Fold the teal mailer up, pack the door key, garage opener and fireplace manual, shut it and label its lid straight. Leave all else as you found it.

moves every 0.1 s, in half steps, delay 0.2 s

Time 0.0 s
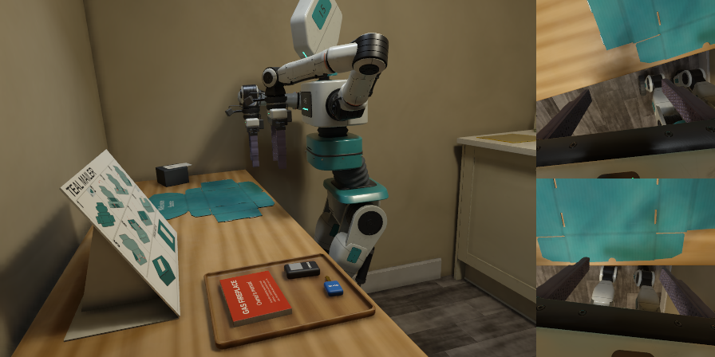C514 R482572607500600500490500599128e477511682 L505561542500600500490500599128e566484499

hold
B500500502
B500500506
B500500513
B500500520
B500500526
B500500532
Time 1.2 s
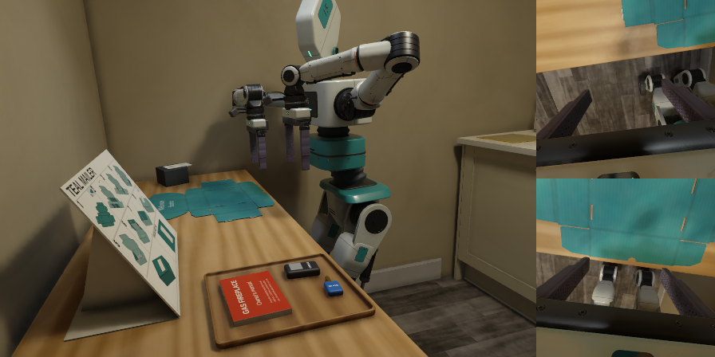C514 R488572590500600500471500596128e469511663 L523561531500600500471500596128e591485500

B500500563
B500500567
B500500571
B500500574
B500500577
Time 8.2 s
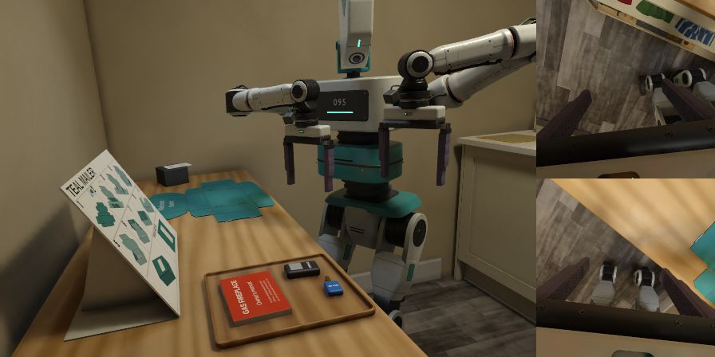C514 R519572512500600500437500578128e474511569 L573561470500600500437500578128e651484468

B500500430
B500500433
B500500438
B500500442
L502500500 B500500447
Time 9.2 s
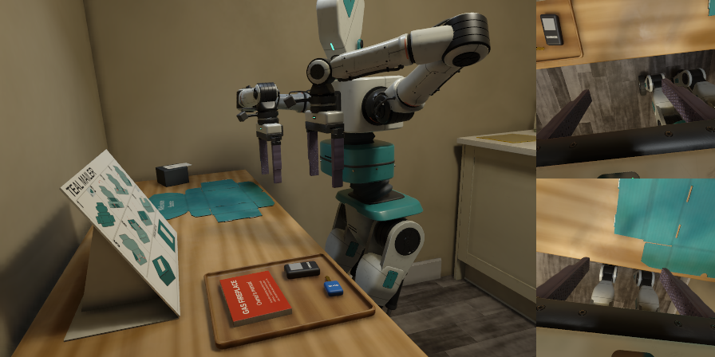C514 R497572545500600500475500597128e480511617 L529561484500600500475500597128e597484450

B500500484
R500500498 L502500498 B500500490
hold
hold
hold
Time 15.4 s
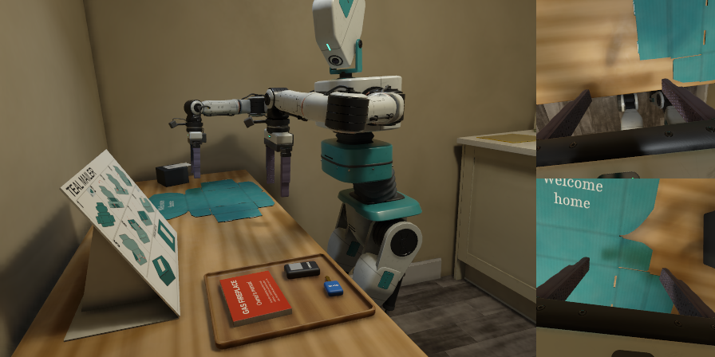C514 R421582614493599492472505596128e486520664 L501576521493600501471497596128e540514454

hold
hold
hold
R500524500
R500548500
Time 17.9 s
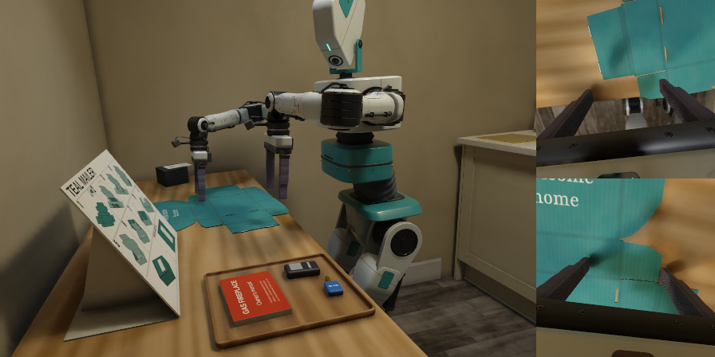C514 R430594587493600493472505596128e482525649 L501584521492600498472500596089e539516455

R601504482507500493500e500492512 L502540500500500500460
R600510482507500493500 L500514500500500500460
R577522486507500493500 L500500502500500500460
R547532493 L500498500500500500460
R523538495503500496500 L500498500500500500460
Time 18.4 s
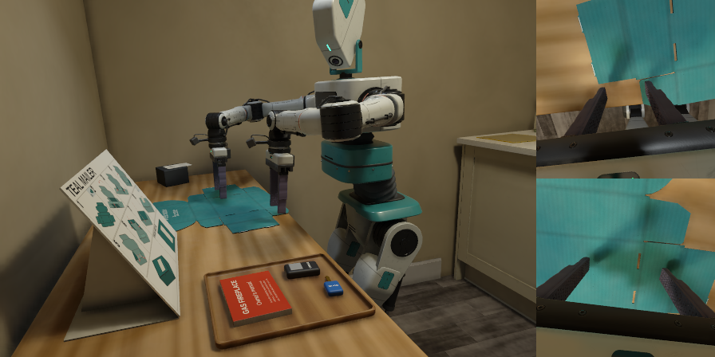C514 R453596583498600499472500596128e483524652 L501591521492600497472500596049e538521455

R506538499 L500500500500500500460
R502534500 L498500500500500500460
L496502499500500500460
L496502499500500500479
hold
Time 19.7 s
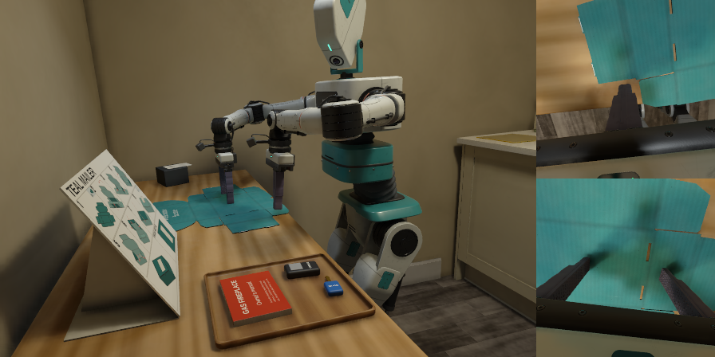C514 R455599582499600500472500596127e483526652 L501591521491600497472500596000e538521455

L514512514500494498500
L528524528500490498500
L519536523500492500500e486514510
L504542513e491512507
L494530513
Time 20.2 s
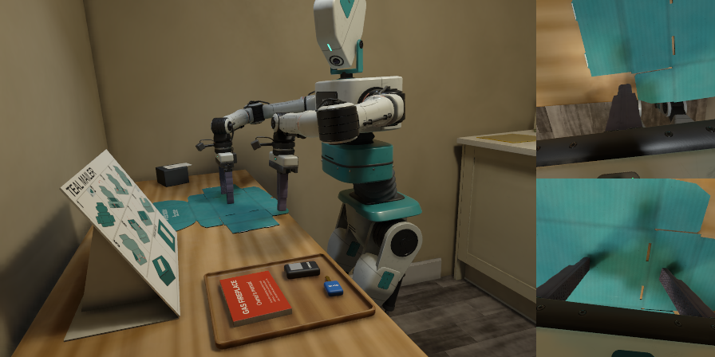C514 R455599582499600500472500596127e483526652 L505597525492600497467500594000e536523457

L491510519
L490496517
L492484511504500501500
L490464517514502504500
L486450526521502507500
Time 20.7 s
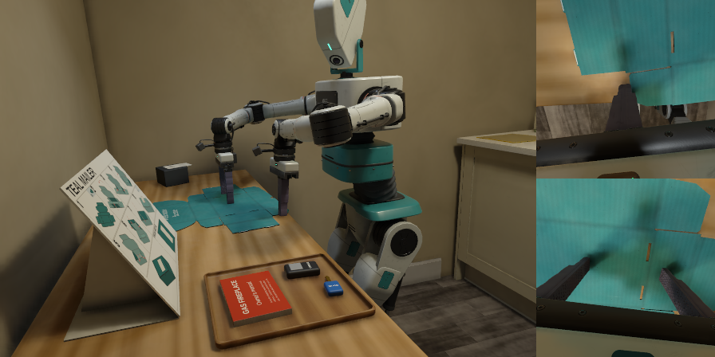C514 R455599582499600500472500596127e483526652 L505598527492600496467501594000e533523459

L479448546529502510500
L473456563529504510500
L467480576521504507500
L470510572
L475524563504500501500
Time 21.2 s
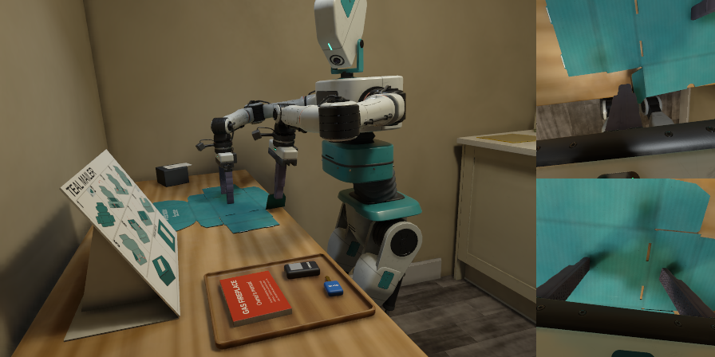C514 R455599582499600500472500596127e483526652 L500587541486598516469480593000e534521458

L478538555
L484546542
L488546529
L492530515
L496508501
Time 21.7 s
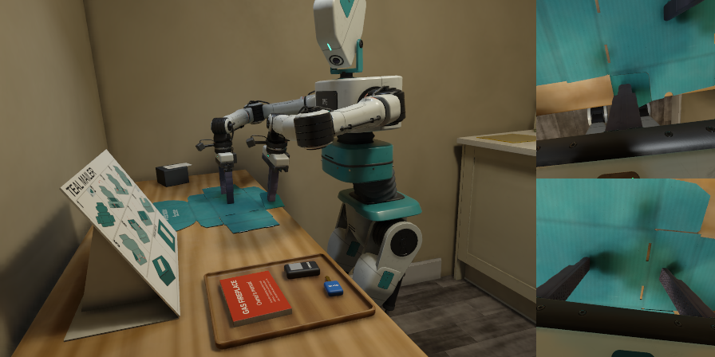C514 R455599582499600500472500596127e483526652 L496596553485598516469480593000e524527469

L502480482498500500500
L508462457494500497500
L509460424489500494500
L499466403483498494500e536460461
L458484407485498494500e526474473
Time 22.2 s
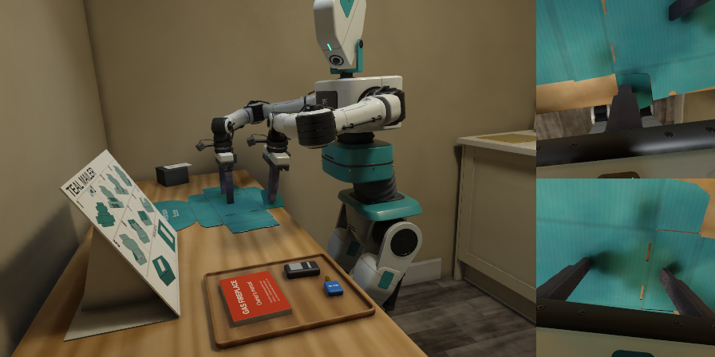C514 R455599582499600500472500596127e483526652 L498590544487598512469484594000e528523464

L414500421490500497500e509488491
L393508428492500497500
L391510430492498497500
L391510430492498497500
L395512431492500499500
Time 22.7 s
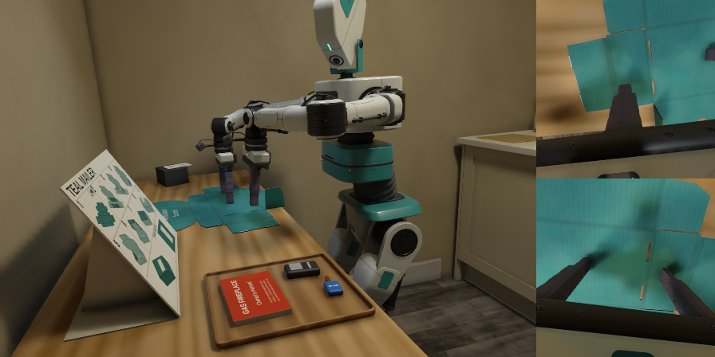C514 R455599582499600500472500596127e483526652 L477589522491600502467495594000e530520462

L407520441494500501500
L424532455494500501500
L453546475
L480552495
L490534511
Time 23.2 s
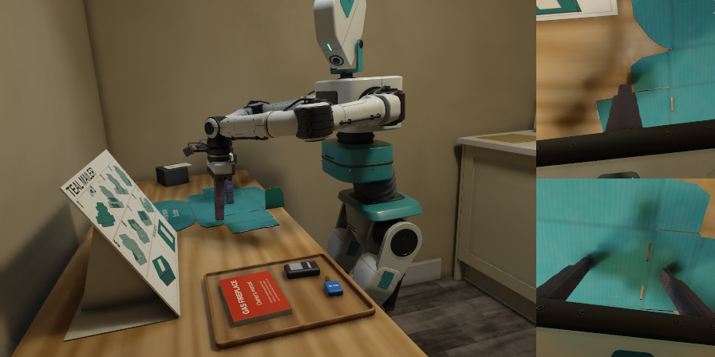C514 R455599582499600500472500596127e483526652 L457595508493600498467500594000e524523469

L491512521
L492498517500500500500
L492486511504500501500
L489466519512502504500
L486452528519502507500
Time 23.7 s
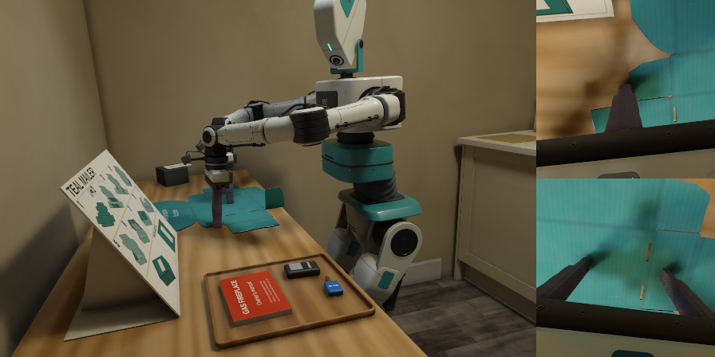C514 R455599582499600500472500596127e483526652 L456598510492600497466500594000e522524470

L481450548527502510500
R502534500500500498500 L474458567531504510500
L471482581521504507500
L470516585
L472534571
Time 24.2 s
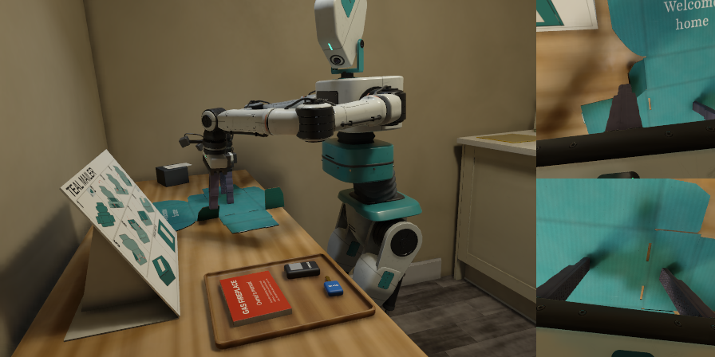C514 R455599582499600500472500596127e483526652 L451586524486598516469480593000e523522469

L478540555502500500500
L482548542
L486548530
L492532515
L496510501
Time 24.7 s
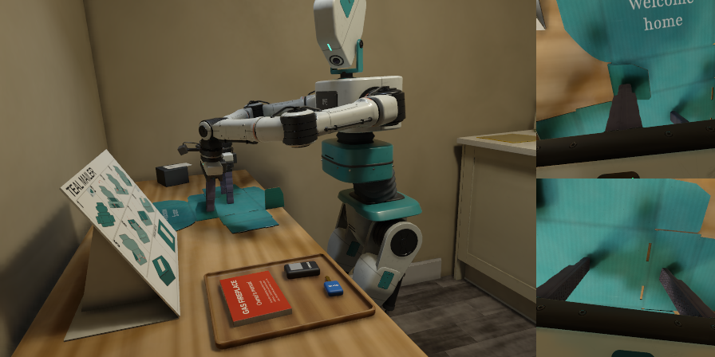C514 R455599582499600500472500596127e483526652 L446596536486598516469480593000e516527480

L502486484498500500500
L511468463494500497520
L525460439489498494500
R502528500500500498483 L540464433483498490540
R502500500500494498500 L562480476482500483540e503466490
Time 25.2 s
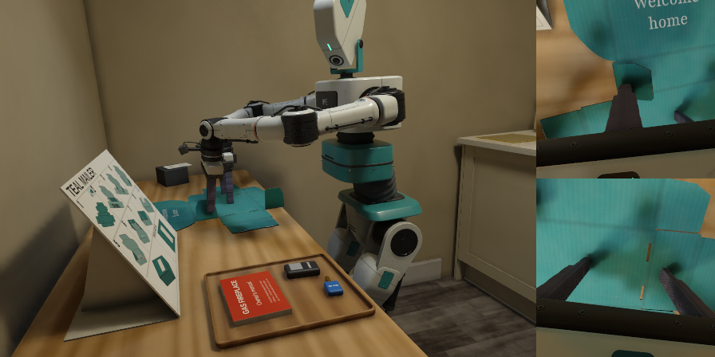C514 R455599582499600500472500596127e483526652 L450591528487598512469484594000e518524476

R503472508500490500460 L580498533483500477540
R508454546499492504460 L572512575488500484540
R514458585497496506460 L550524590495500493540
R520476606497498508460 L523542568499500496540
R523486608497500508460 L503556535500500498540
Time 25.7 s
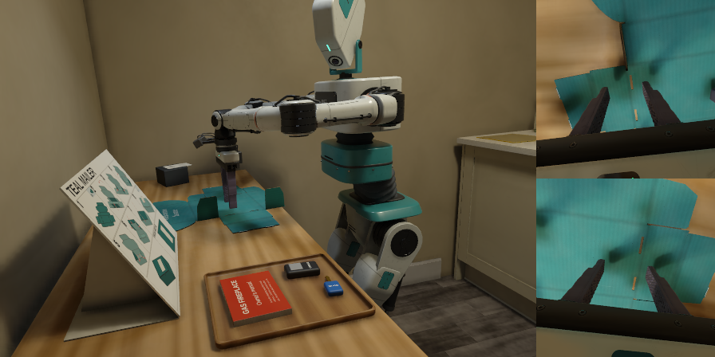C514 R458591595496600499467500594045e486523663 L467592539500600500467500595089e515520480

R538496602499500506464 L498556512502500500529
R551504594499500504500 L499546504502500500500
R554510576 L500536500
R543512556
R520510529
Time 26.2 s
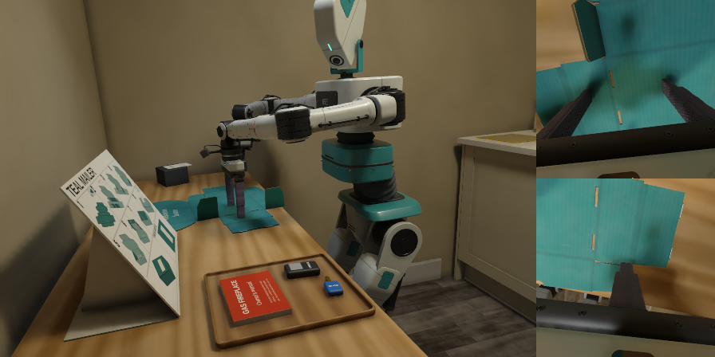C514 R469590618491600497467500594000e503522690 L467599542499600500467500594128e514524484

hold
hold
R496502497500500500500
hold
hold
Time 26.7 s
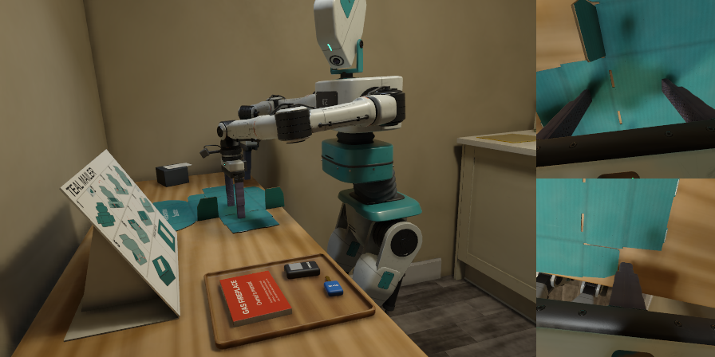C514 R472591622491600497467500594000e506522693 L467599542500600500467500594128e514524484

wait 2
R494504499
R492504501
hold
R496504499
hold
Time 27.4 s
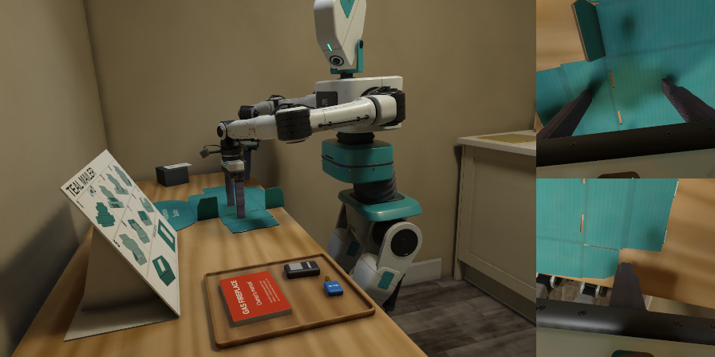C514 R472591622491600497467500594000e506522693 L467599542500600500467500594128e514524484

hold
R498518500
R498534500
R498540500
R500536498
R502522488
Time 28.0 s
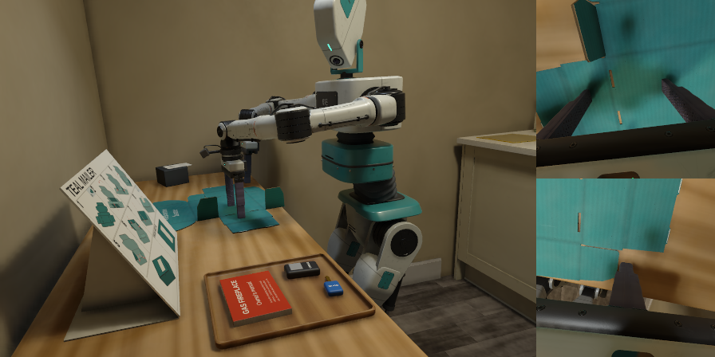C514 R472598622491600497467500594000e506524693 L467599542500600500467500594128e514524484

R503506480
R502496484
R500484484496500497500
R503466478489498494500
R506452469479496493500e512480512
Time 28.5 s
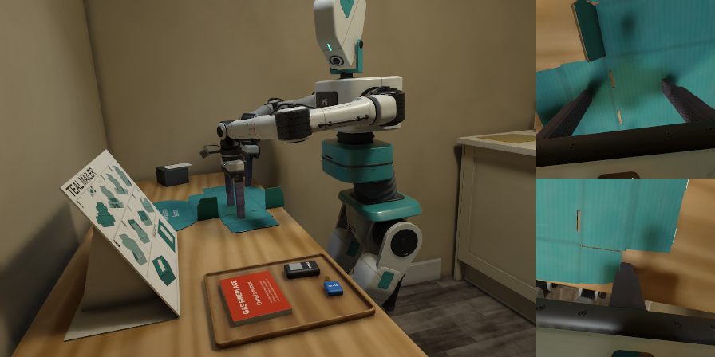C514 R473598621491600498468499595000e504525692 L467599542500600500467500594128e514524484

R513450449471496490500
R518458430469496490500
R521484420477498493500
R520508426
R519524436
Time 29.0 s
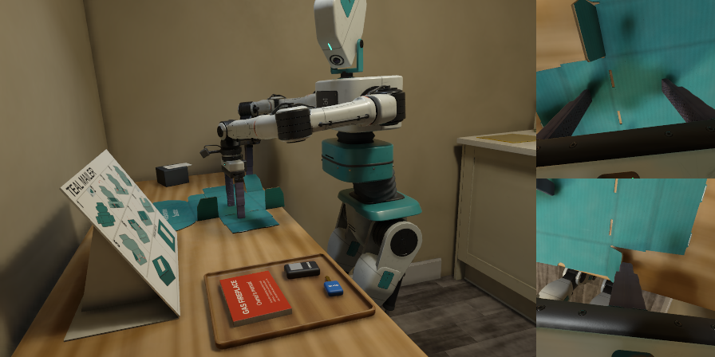C514 R477587606498598478467520592000e505522692 L467599542500600500467500594128e514524484

R516540444
R510548457
R506548471
R502532484
R498508498
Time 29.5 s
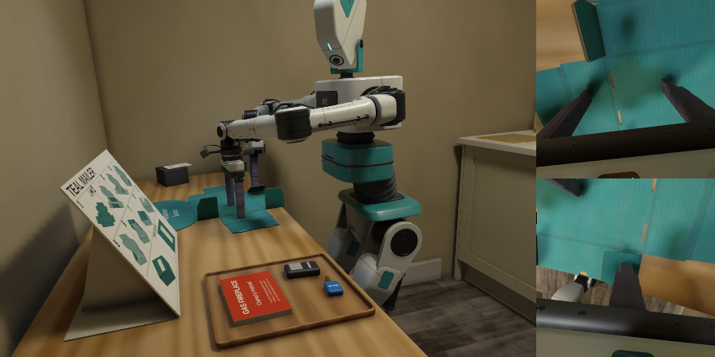C514 R482596594498597478467520592000e497527683 L467599542500600500467500594128e514524484

R492484515502500500500
R485466536506500501500
R481460564512500502500e522466531
R486464583520500505500
R527476570524502503500
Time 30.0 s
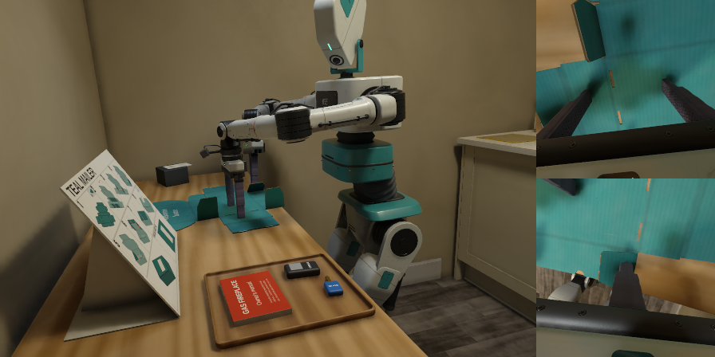C514 R480591602497598482466516593000e500523687 L467599542500600500467500594128e514524484

R567490540524502501500
R561502498516502500500
R531508466508500497500
R501504466
R479496479500500498500
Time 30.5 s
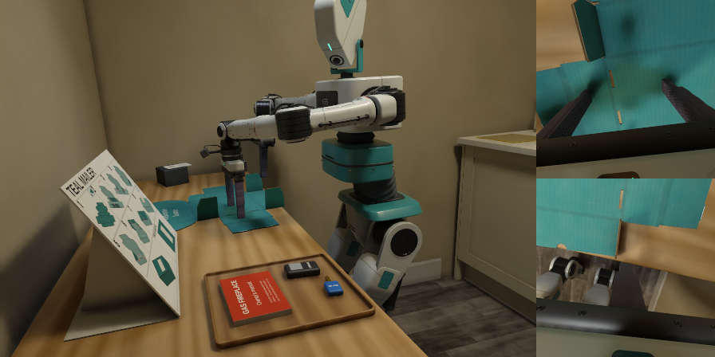C514 R491588607495600499467500594000e498521685 L467599542500600500467500594128e514524484

R469486488
R465480487
R452476485
R442476482
R434482479
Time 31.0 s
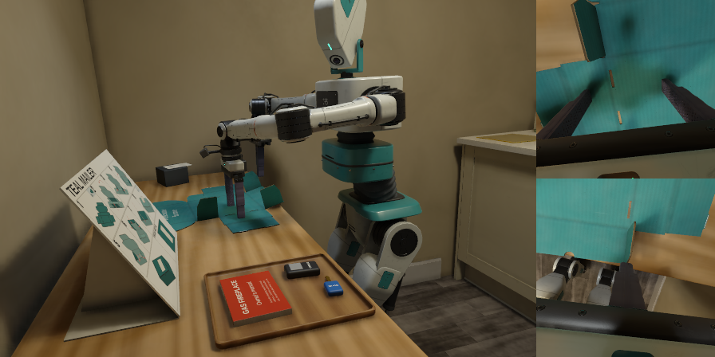C514 R483582604496600499467500594000e494519680 L467599542499600500466500594127e513524484

R433494476e484492473
R430508478e484496471
R434520479e485506476
R444532482e487512476
R455534488
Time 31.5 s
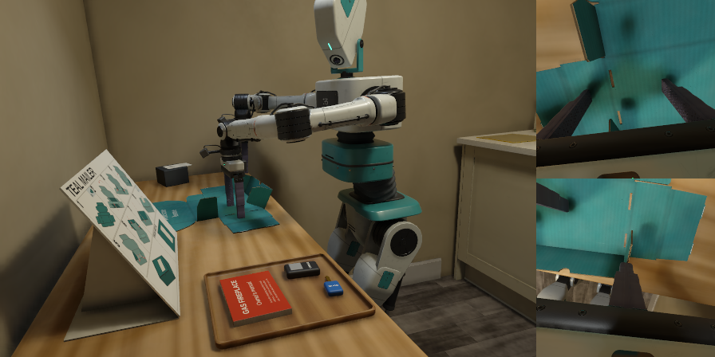C514 R467580598495600498467500595000e490517672 L467599542499600500466500594127e513524484

R478504497
R491476507
R464466515500500502500
R428478522499500504500
R399506526497500504500
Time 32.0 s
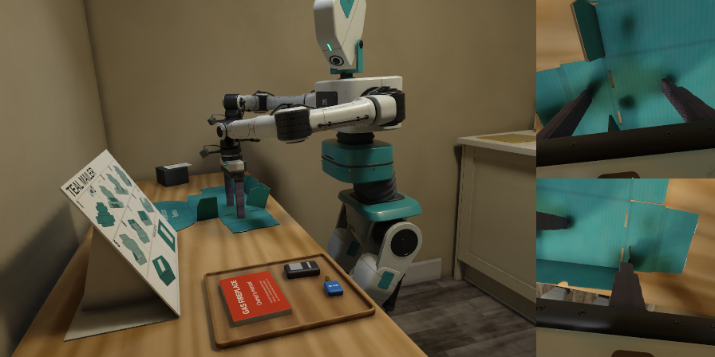C514 R461577599495600498467500594000e489516670 L467599542499600500466500594127e514524484

R385530526497500504500
R384550520
R389562513
R406562507
R427552504501500504500
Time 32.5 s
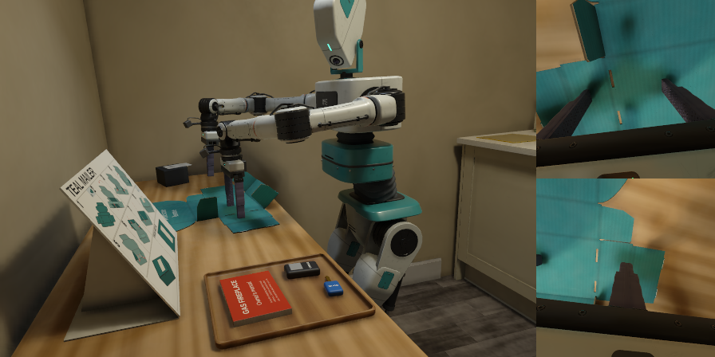C514 R432585605493600497467501595000e486520663 L467599542499600500466500594127e514524484

R457532502
hold
hold
hold
hold
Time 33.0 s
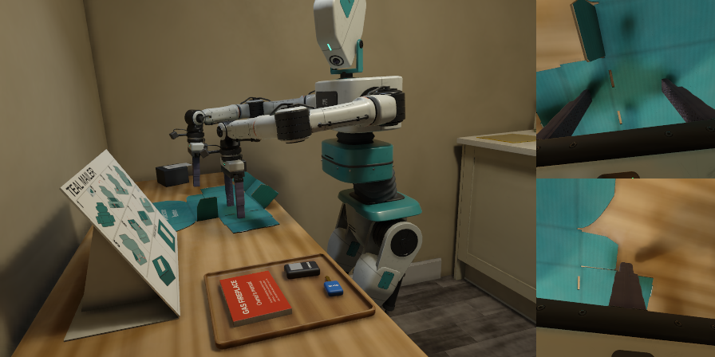C514 R423591605492600497467500595000e484523657 L467599542499600500466500594127e514524484

hold
hold
R496504497
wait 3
R490520497500498498500
R487536494500496498500
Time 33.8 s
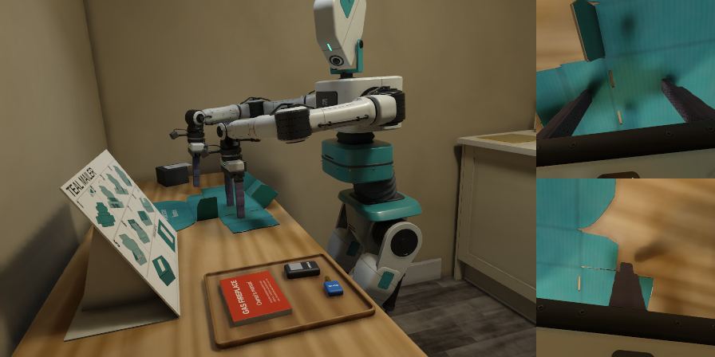C514 R422592605491600497467500594000e484523657 L467599542499600500466500594127e514524484

R491542493
R495538493
R500524488
R503508480
R503498480
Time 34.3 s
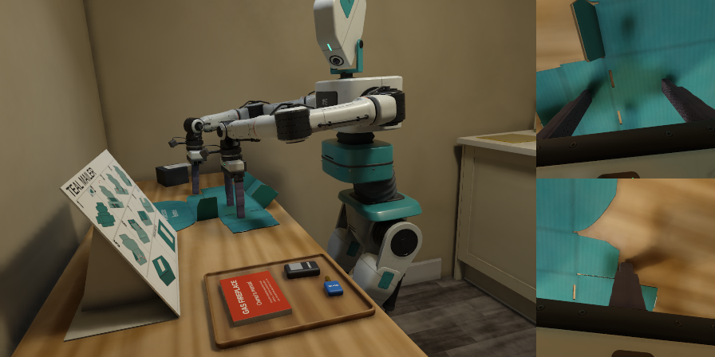C514 R422599603492600498466499594000e483527654 L467599542499600500466500594127e514524484

R502486488496500499500
R503466480486498496500
R506452471479496493500
R513452451473496490500
R519460434471496490500
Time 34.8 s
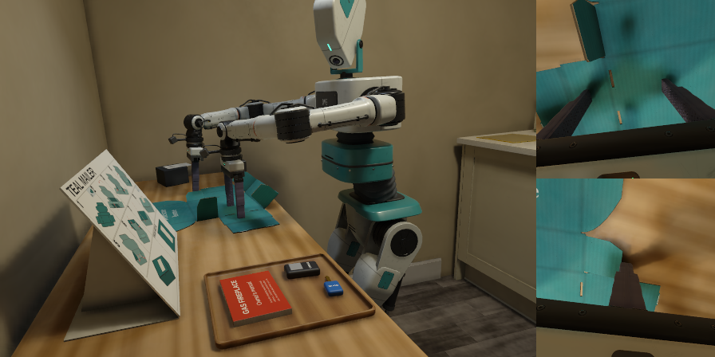C514 R422592601494599491465506594000e483524655 L467599542499600500466500594127e514524484

R525484421479496491500
R523510424
R519524434
R518540444
R514550458
